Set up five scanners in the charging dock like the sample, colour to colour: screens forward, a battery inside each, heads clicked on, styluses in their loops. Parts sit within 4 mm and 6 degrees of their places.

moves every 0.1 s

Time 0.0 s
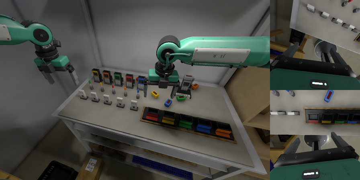C542 R527589337500600500600500492110e615528308 L417580352500600501600500493110e365501278

R501499499 L501499499
R501502499 L501502499
R501509499e499510501 L501509498e501509503
R501516498e499518501 L500515498e501517502
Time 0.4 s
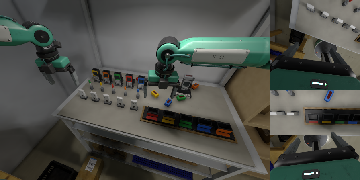C542 R527590338500600499600500492110e615528308 L417581352500600501600500493110e365500279

R500518498e499521500 L500517499e501521501
R500513499e499516500 L501513499e502516502
hold
hold
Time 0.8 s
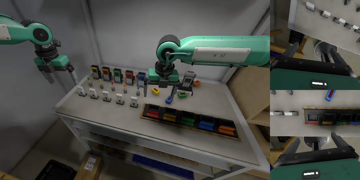C542 R527589337500600499600500492110e615528308 L417580352500600501600500493110e365501278

hold
hold
hold
R501500499 B501499498
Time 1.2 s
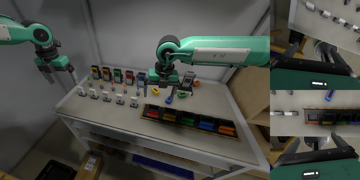C542 R527589338500600499600500492110e615528308 L417580352500600501600500493110e365501278

B505491488
B511478472
B517465455
B522455442
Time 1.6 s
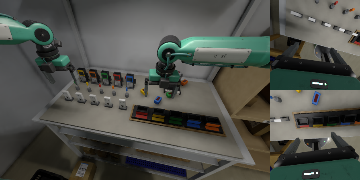C542 R528589338500600500600500492110e613529309 L419580353501600501600499493110e364501275

B523452438
B523454440
B519462451
B513475466
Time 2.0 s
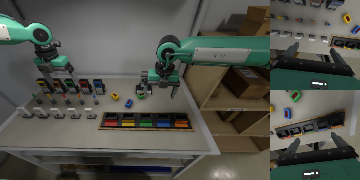C542 R526590337499600499600501492110e611528308 L417580352500600500600500493110e361501275

L495500497 B505489484
hold
hold
hold
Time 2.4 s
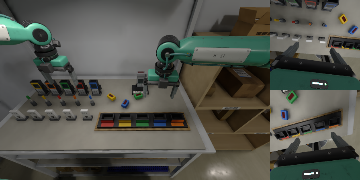C542 R527589337500600500600500492110e616528308 L417580352501600501600499493110e365502278

hold
hold
hold
hold
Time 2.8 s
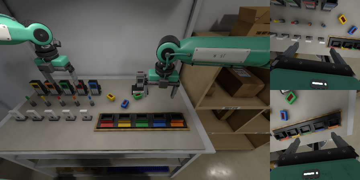C542 R527589337500600499600500492110e615528308 L417580352500600501600500493110e364501278

hold
hold
hold
hold
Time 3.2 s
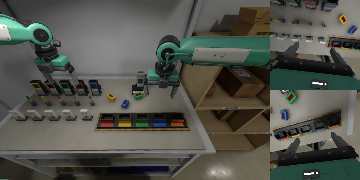C542 R527589337500600499600500492110e615528308 L417580352500600501600500493110e365501278

L498498499
L494496499501499500500
L489494500502498500500
L484493501502497501500
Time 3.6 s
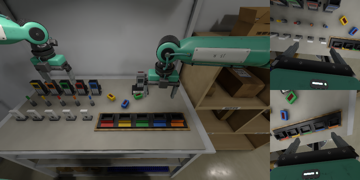C542 R527589337500600499600500492110e615528308 L414579353500600502600500494110e363502276

L479491501502496501500e496500491
L475490501503495500500e494500487
L471489500503495500500e492502485
L467489499503494501500e490505483
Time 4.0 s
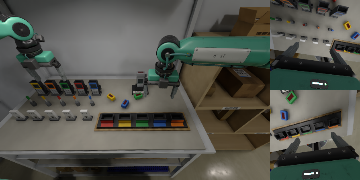C542 R527589337500600499600500492110e615528308 L402575354500600506600500502110e360503270

L463490498504493501500e489507481
L460490497504493500500e488509480
L457491495503493500500e487511479
L455493493503493500500e486514478
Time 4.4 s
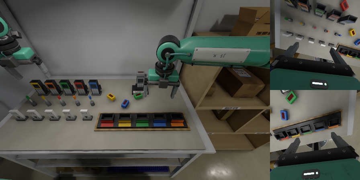C542 R527589338500600499600500492110e615528308 L384571353499599511599499512110e354507260

L455495492503492499500e486517478
L454498490503492498500e486519478
L455502489502493498500
L457505488502493498500
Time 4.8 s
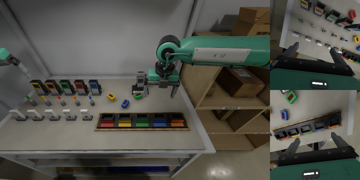C542 R527589338500600499600500492110e615528308 L365572349502599515597495522110e347516250

L460510487501493498500
L463514488501494497500e487531487
L466518490500495496500e488534491
L471521492500496496500e490534495
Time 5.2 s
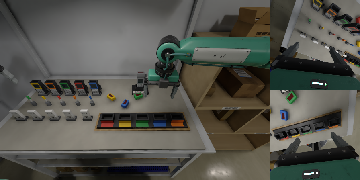C542 R527589338500600499600500492110e615528308 L349579345506598516595489530110e342529244

L476524494499497497500e491536499
L483525497499499497500e492538503
L488526500499500496500e494536508
L492527504498501496500e496536512
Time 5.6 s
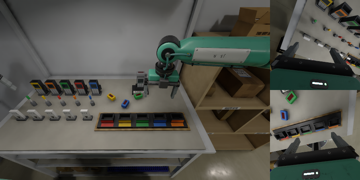C542 R527589338500600499600500492110e616528308 L342590345512598515593484532110e339543244

L497526507498502497500e496536517
L502525511498503498500e498534521
L506521515498504498500
L509519516497505499500
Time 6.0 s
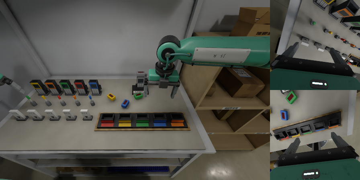C542 R527589338500600499600500492110e616528308 L342601351516598510594481528110e338556251

Re499501501 L511515518498506500500e504522528
L513512520498506501500e505515529
L514507521498506502500e507512532
L515504522498507502500e508509532
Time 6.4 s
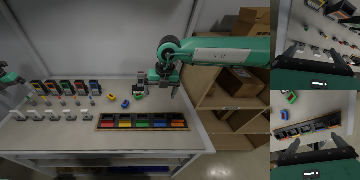C542 R527589338500600499600500492110e616528308 L348606359516599506597483520110e340564262

L515501521498507503500e509507531
L515497521499506503500e509503529
L514496519499506504500e509500526
L512492518499506504500e509496525
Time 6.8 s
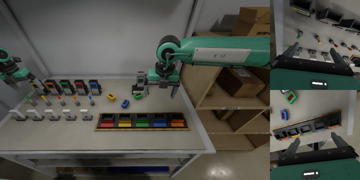C542 R527589337500600499600500492110e615528308 L353605368511599502599488511110e344565273

L512491517499505504500e510496526
L511489516500504504500e509496521
L509490513500504505500e508494519
L508489511500504505500e508495517
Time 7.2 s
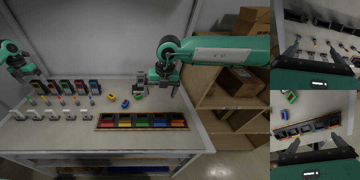C542 R527589337500600499600500492110e615528308 L357601375505600500600495504110e347562282

L507489510500503504500e508495517
L506490508500502503500e507494515
L505492506500502502500e505494511
L504493504500502502500
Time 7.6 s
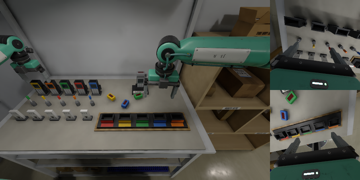C542 R527589337500600499600500492110e615528308 L359598379501600500600499501110e350559287

L502495502
L502497501
hold
hold
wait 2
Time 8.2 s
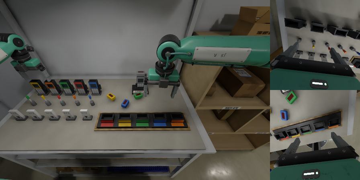C542 R527589337500600499600500492110e615528308 L360597379501600500600499500110e350559288

L501498498
L501497497
L502497497
hold
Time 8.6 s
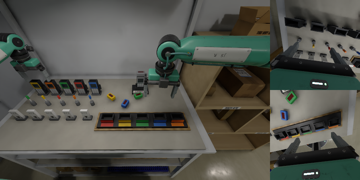C542 R527589337500600499600500492110e615528308 L360596379501600500600499500110e350559288

hold
R510499498 L501502506500500501460
R521499496 L500506515500500501460
R537498494500499500500 L501512526500500500466
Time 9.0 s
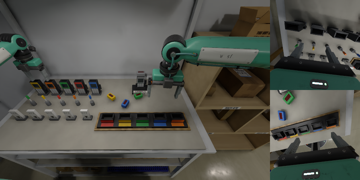C542 R533589337500600499600500492110e619529306 L360598384500600500600500501067e352559290

R549498493e537506473 L502516533500500500500
R555498491500499500500e541506466 L501519528
R557498489500498500500e540508462 L500521518
R556497485e539512459 L499524507
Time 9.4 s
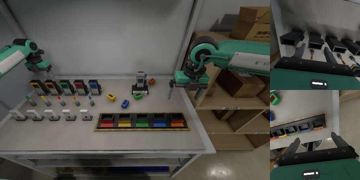C542 R555589333499600500600501494110e635532291 L359608394500600499600500500065e359561301

R555497482500499499500e536512457 L500524501
R556498481500499499500e534514454 L500519498
R556498483500498500500e530515453 L501511499501500500460
R557498488e526516454 L501504499501500500460
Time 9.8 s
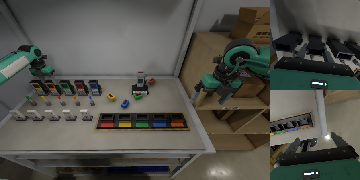C542 R578588326499600500600501497110e650538271 L359615394500600500600500500051e359565301

R558498493500499499500e521515457 L501500499500500500460
R558498497500499499500e516516462 L501500499500500500490
R557498500500499499500e512514467 L501498499500500500490
R553500500500499499500e510512470 L501489499500500500490
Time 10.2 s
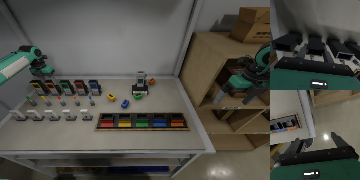C542 R602588325500600500600500498110e658545253 L359615394500600500600500500051e359565301

R544503499500499499500 L501477499
R531505499500499500500 L501461499
R519506499 L504451498
R509504499 L509445497
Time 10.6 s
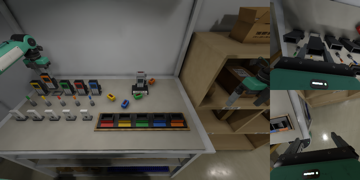C542 R614590325499600500600501499110e660549245 L360599394500600500600500500051e359560302

L514445495
L521449493e504480504
L529457491
L539473488
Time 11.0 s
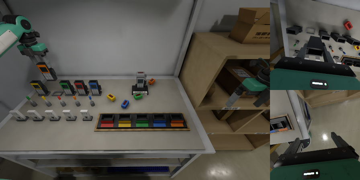C542 R614591325500600500600500499110e660549244 L370580391499600500600501500051e360553303

L548487486
L554496484
L555498483e503501504
L556501483e504495504
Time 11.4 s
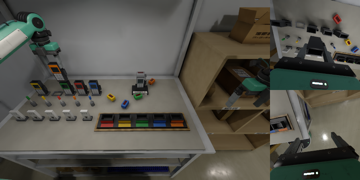C542 R614591325500600500600500499110e660549244 L393578385499600500600501500051e360554303

R500499499 L556502483e505493505
L557503483e508497509
L557503483e512500514
L556505483e514503516
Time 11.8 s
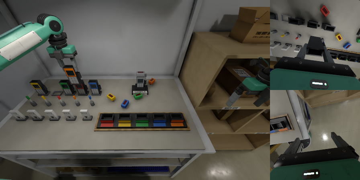C542 R614590325500600500600500499110e660549245 L416579378499600500600501500051e363551306

L556504483e516501517
L555504483e518498518
L555505483e520490518
L556504484e522488519
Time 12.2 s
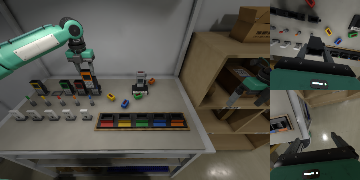C542 R614590325500600500600500499110e660549244 L440581371499600500600501500051e370550312

L555503483e524493520
L554503483
L554504483
L554504484
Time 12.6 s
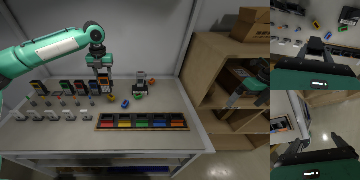C542 R614590325500600500600500499110e660549245 L463583364499600500600501500051e381548321

L555504484
L555504483e541496522
L555504483
L554503483
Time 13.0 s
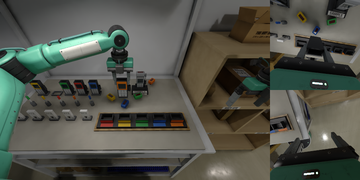C542 R614590325500600500600500499110e660549244 L487586357499600500600501500051e397547330

L554503484
L554504483
L553504483e548497512
L555504483
